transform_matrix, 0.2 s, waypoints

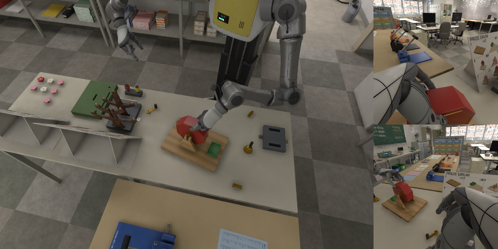R 474 -341 328, -24 52 -82, 91 42 0, 51, tips 11 5 134, 16 97 135, 7 47 80, -11 43 71. L 600 118 206, 9 -56 -82, -99 -16 0, 32, tips 13 -17 134, 17 -83 135, 7 -49 67, -11 -46 60. Camera 1058 410 1039, -44 -32 -84, -60 80 0
right matrix: -0.345 0.906 -0.245 0.474 0.742 0.423 0.520 -0.341 0.575 -0.002 -0.818 0.328; gripper: 0.051; thumb: 0.011 0.005 0.134; index: 0.016 0.097 0.135; middle: 0.007 0.047 0.080; ring: -0.011 0.043 0.071
left matrix: 0.137 -0.986 0.092 0.600 -0.810 -0.165 -0.562 0.118 0.570 0.002 -0.822 0.206; gripper: 0.032; thumb: 0.013 -0.017 0.134; index: 0.017 -0.083 0.135; middle: 0.007 -0.049 0.067; ring: -0.011 -0.046 0.060

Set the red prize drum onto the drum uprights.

right matrix: -0.350 0.904 -0.245 0.474 0.741 0.427 0.519 -0.341 0.574 0.000 -0.819 0.327
left matrix: 0.143 -0.984 0.106 0.600 -0.808 -0.178 -0.561 0.118 0.571 -0.005 -0.821 0.199; gripper: 0.017; thumb: 0.015 -0.060 0.120; index: 0.022 -0.039 0.120; middle: 0.007 -0.049 0.068
